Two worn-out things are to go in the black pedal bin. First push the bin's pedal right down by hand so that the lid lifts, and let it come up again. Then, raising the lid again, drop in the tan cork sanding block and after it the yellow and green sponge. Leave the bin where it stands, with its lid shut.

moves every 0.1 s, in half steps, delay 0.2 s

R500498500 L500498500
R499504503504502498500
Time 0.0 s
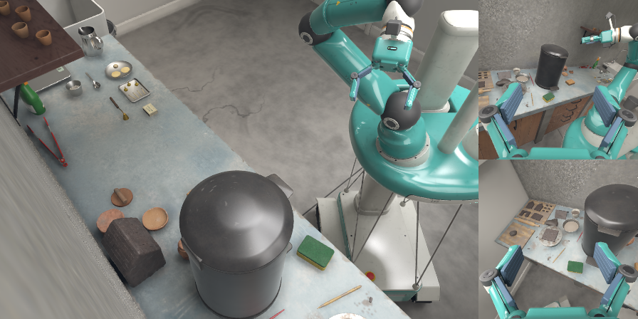C552 R571643390472550418409513539096e552659481 L688642367401507490489476596096e741621443

R500512504506504494500
R498526508510508490500
R496538509517512484500
R494548510519516481500
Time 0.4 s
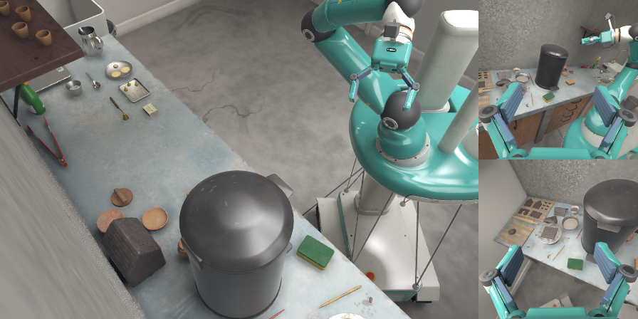C552 R571646390472554421411515543096e557656486 L688642367401507490489476596096e741621443

R492554511520520478500
R488560511522522477500
R484562508520524478500
R485564506518526479500
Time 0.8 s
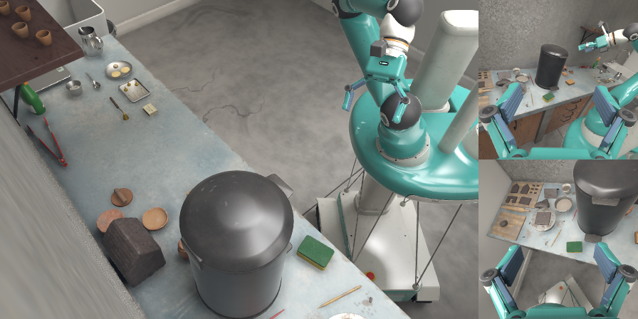C552 R569658393471570434420520557096e582645497 L688642367401507490489476596096e741621443

R482564505519528481500
R479566502519528481500
R476568501517528482500
R474568498514530484500
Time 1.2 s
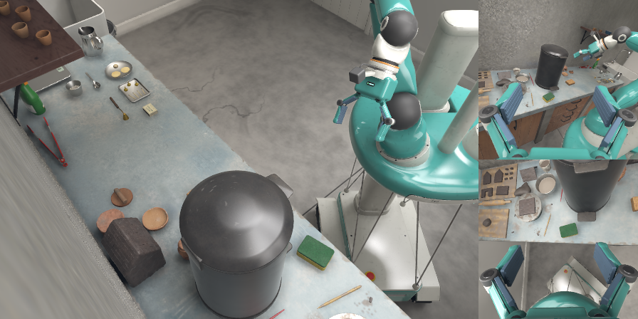C552 R565672393471582451437522574096e599634491 L688642367401507490489476596096e741621443

R472568494512532484460
R468568492512534484460
R468568490510534485460
R466568487507534487500
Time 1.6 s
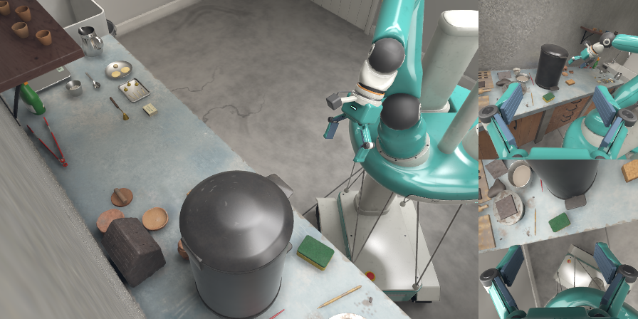C552 R559687392472590466459521589096e604625477 L688642367401507490489476596096e741621443

R464568483505536488460
R460568480503536489460
R458566477500536491460
R457566475497536490460
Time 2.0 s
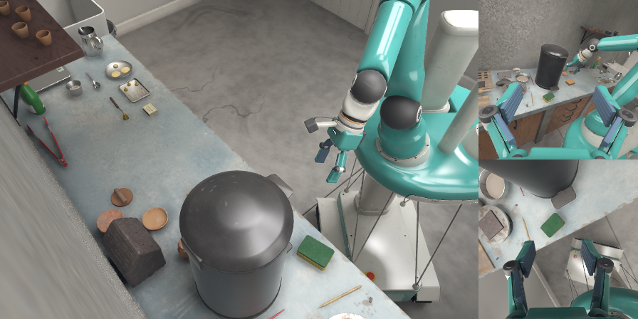C552 R552702389474594477485519597055e598620460 L688642367401507490489476596096e741621443

R457566475495536491460
R457566475493536490464
R458566477489536492500
R461566478487536493500
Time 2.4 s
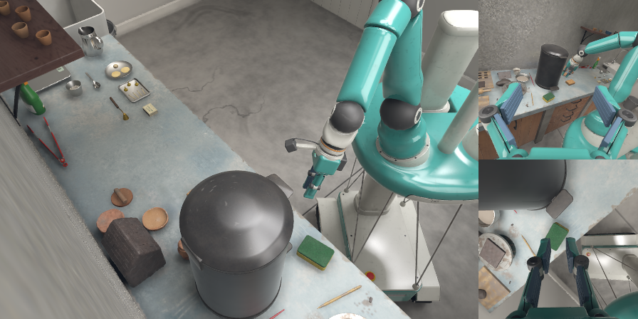C552 R542717383476595482513522597008e587620444 L688642367401507490489476596096e741621443

R464566479486534491500
R465566478484532491500
R468566478482532491500
R472566481479532491500
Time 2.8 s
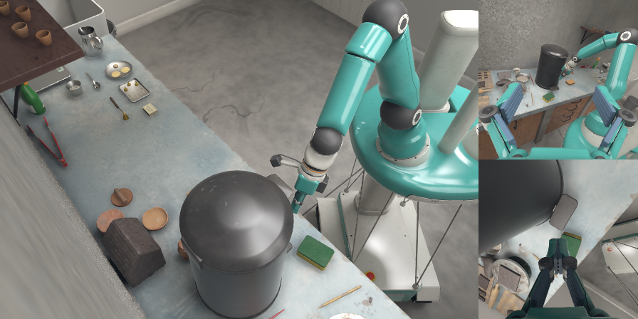C552 R534732379477595478538529588000e576625433 L688642367401507490489476596096e741621443

R474566485476530490500
R480562488476526490500
R485556490479524491500
R490544494483520493500
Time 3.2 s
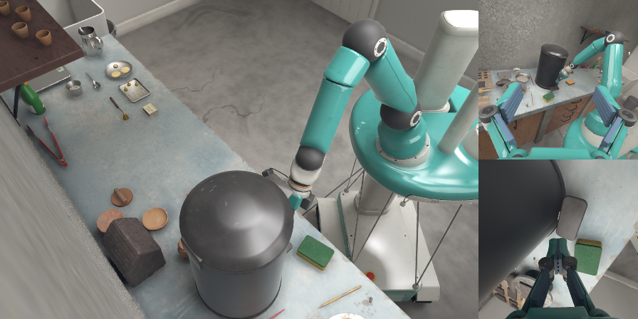C552 R529747375479593468559538572000e566633425 L688642367401507490489476596096e741621443

R494530497486514496500
R496516502492508498500
R499506503
hold
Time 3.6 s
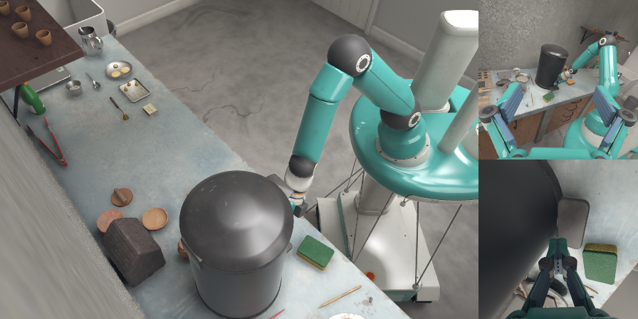C552 R528755374479590462568542561000e560638423 L688642367401507490489476596096e741621443

hold
R500496500
hold
hold
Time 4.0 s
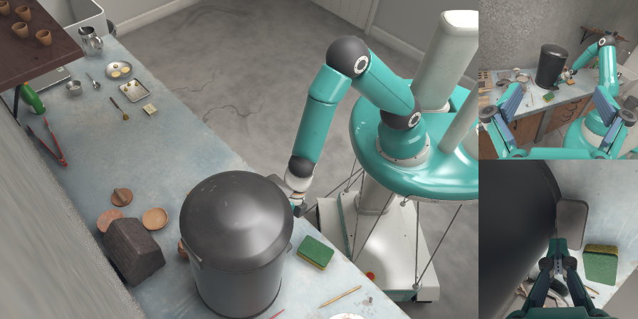C552 R528755374479590462568542560000e560638423 L688642367401507490489476596096e741621443

R498494501
hold
hold
R500500500
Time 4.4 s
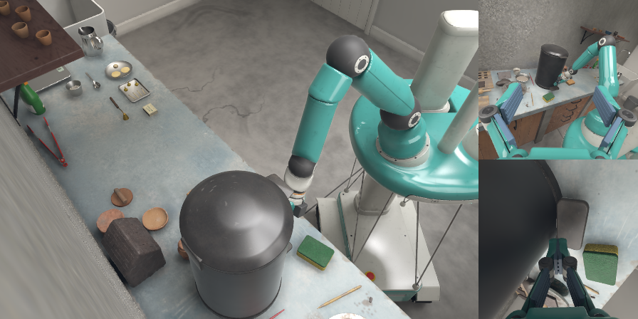C552 R528755374479590462568542560000e560638423 L688642367401507490489476596096e741621443

R502516504
R503532505
R501540506
R500538504
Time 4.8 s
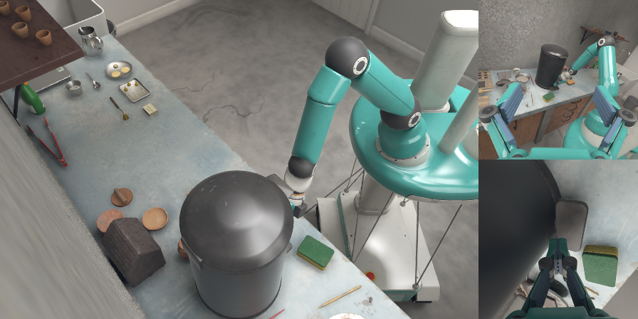C552 R528758375479590462568542560000e558640422 L688642367401507490489476596096e741621443

R499534503
R501532502
R500538500
R498546501
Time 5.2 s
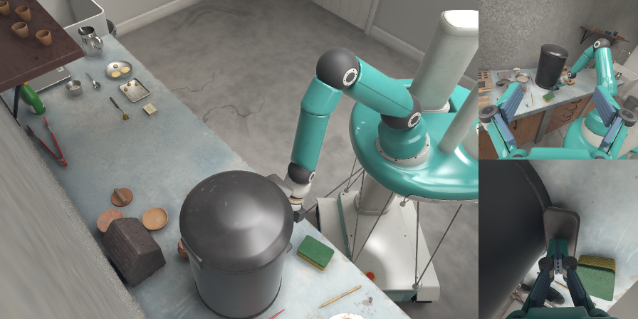C552 R528764375478589461567543560000e554645419 L689642367401507490489476596096e741621443

R498544501
R498536501
R500528500
R500522500
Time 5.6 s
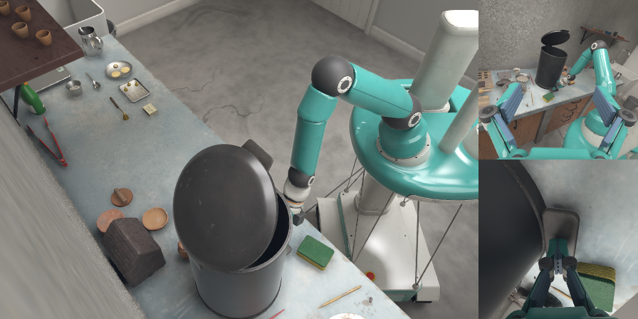C552 R528770375478589461567543560000e551649418 L689642367401507490489476596096e741621443

hold
hold
hold
R501500502
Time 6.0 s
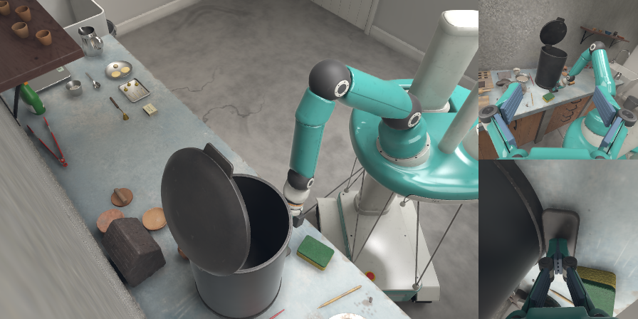C552 R528771375478589461567543560000e551650417 L689642367401507490489476596096e741621443

R501486502
R501472502
R500462500
R500462500
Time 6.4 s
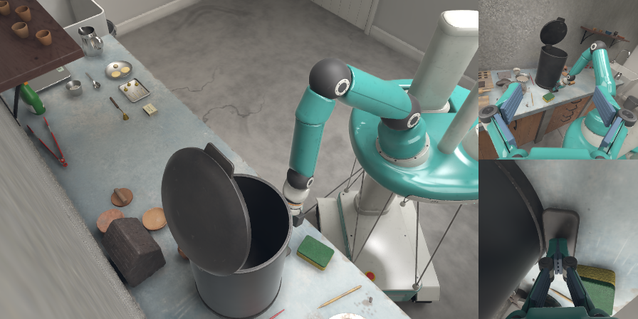C552 R528768375479590462568542560000e552648418 L688642367401507490489476596096e741621443

R500462500498500501500
R501454502497502506500
R501440502495504512500
R502420504492504515500
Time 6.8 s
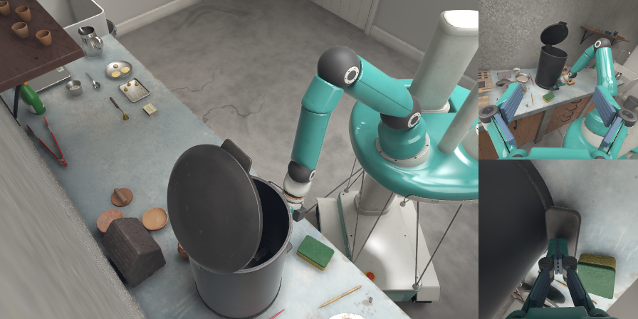C552 R528760375477589461567544560000e557642421 L688642367401507490489476596096e741621443

R505404504490506519500
R506396508489506522500
R506394508488506524500
R502392504487506523500
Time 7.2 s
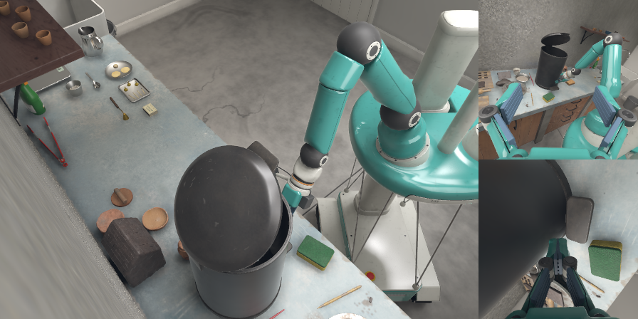C552 R529741376464582456563556554000e570630430 L688642367401507490489476596096e741621443

R498392501487506523500
R495392498487506523500
R491394496487506523500
R489402492488506520500
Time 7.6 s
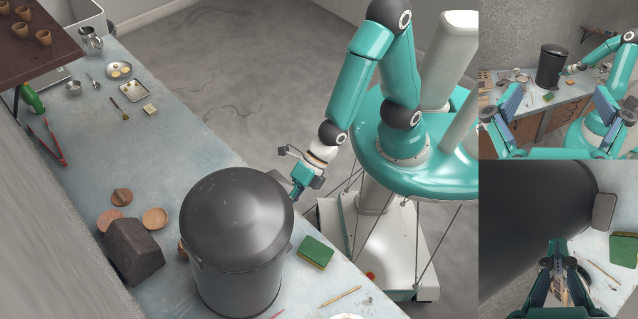C552 R529719377448570451554571545000e585621442 L688642367401507490489476596096e741621443

R488414490491506516500
R488432490493504513500
R489452492494502510500
R495474496
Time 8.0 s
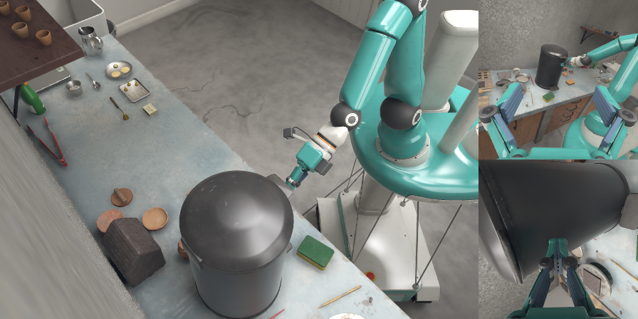C552 R527701375438560449546580538000e593619450 L688642367401507490489476596096e741621443

R499490498
hold
hold
hold
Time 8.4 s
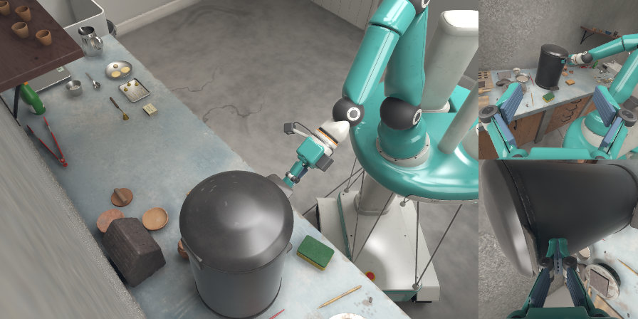C552 R526698375437557448544582536000e594619451 L688642367401507490489476596096e741621443

hold
R500500500
hold
hold
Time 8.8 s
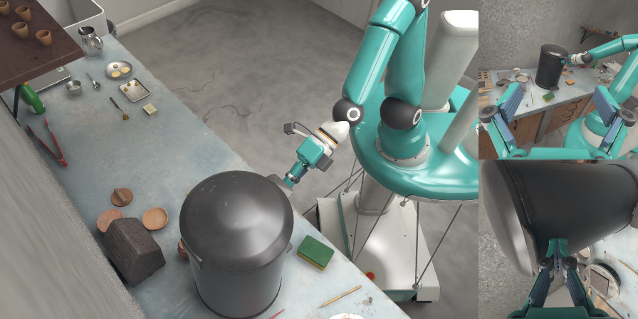C552 R526698374437557448545582536000e594619451 L688642367401507490489476596096e741621443

hold
R500486500
R500474500
R498466501
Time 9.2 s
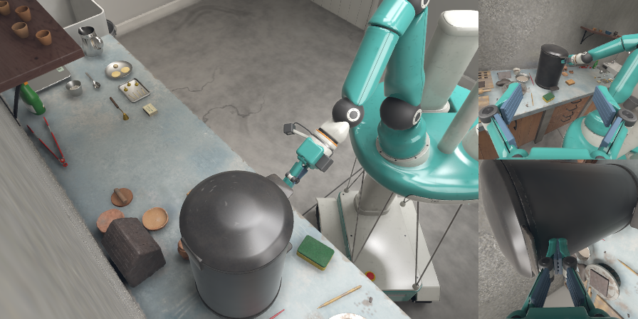C552 R526697374437557448545582536000e594619452 L688642367401507490489476596096e741621443

R498464501499500503500
R497458499496500505500
R494450497495500507500
R488432490490500512500
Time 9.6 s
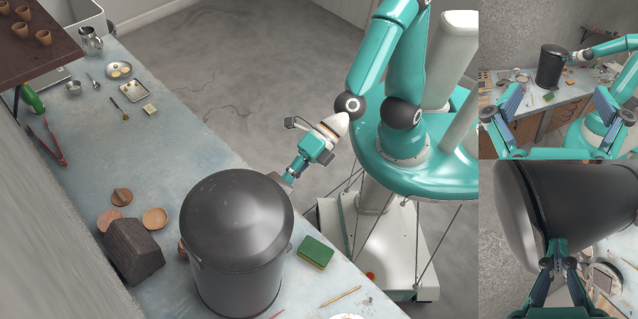C552 R526690374436556447543583535000e597619455 L688642367401507490489476596096e741621443

R481414485488500516500
R473400478486500516500
R467394472484500517500
R460396467483500520500
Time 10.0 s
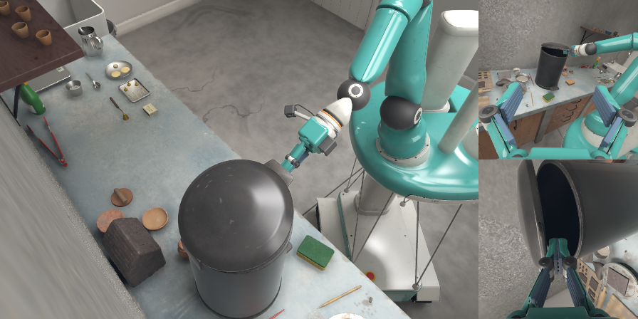C552 R522674372431545443535589529000e600619459 L688642367401507490489476596096e741621443

R452402460483500520500
R442414450483500520500
R432428441483500520500
R425444436483500518500
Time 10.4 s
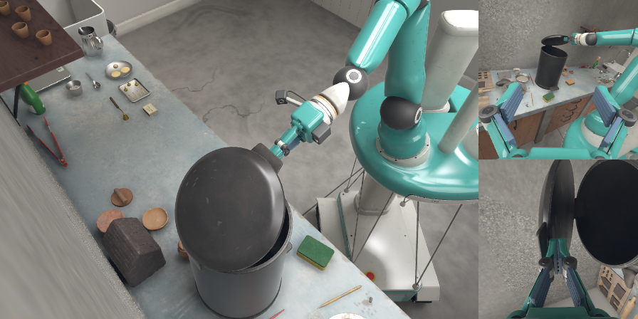C552 R512654363426528439522596518000e596619455 L688642367401507490489476596096e741621443

R421454433481500519500
R421468433482500521500
R424478434483498520500
R434490444486498516500
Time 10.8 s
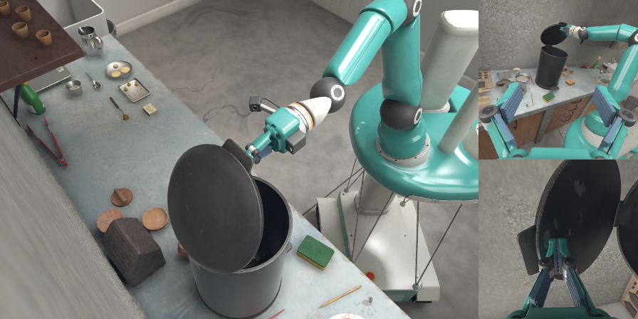C552 R496644350423510437508600506000e584621441 L688642367401507490489476596096e741621443

R448498457489500513500
R463502468490500510500
R471502475493500508500
R473504478495500507500
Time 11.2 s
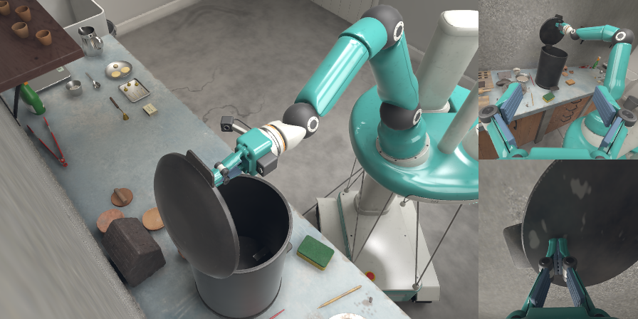C552 R484643340423497436498600497000e575627429 L688642367401507490489476596096e741621443

R476504481495500507500
R485502490
hold
hold
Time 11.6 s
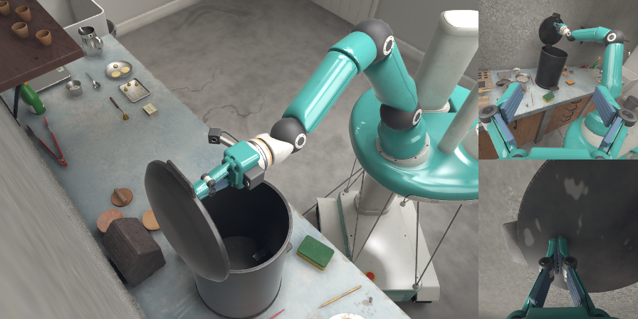C552 R479644335424492436494600494000e570630424 L688642367401507490489476596096e741621443

hold
R500498500
hold
R500502509502502499500
